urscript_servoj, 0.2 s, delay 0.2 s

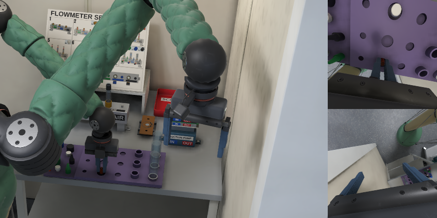R joints 121 14 52 130 49 91 26, 81 -649 565, 0 0 -100, 0 100 0, 110. L joints 97 -4 -121 103 90 -58 117, 541 -253 31, 0 0 -100, 20 -98 0, 11. Torso joints 759. Base. Camera -871 -811 1272, 82 20 -54, 28 -96 7
servoj([2.1114, 0.2380, 0.9093, 2.2622, 0.8542, 1.5887, 0.4557]) # right
rq_move(0) # right
servoj([1.6986, -0.0734, -2.1055, 1.7940, 1.5756, -1.0120, 2.0376]) # left
rq_move(230) # left
set_torso([0.759])
set_base([0.000, 0.000, 0.0000])

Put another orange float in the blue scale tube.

servoj([2.1114, 0.2373, 0.9087, 2.2636, 0.8540, 1.5882, 0.4550]) # right
servoj([1.7612, -0.0028, -2.0615, 1.8207, 1.6428, -1.0498, 1.9630]) # left
rq_move(235) # left
set_base([0.000, 0.000, -0.0001])
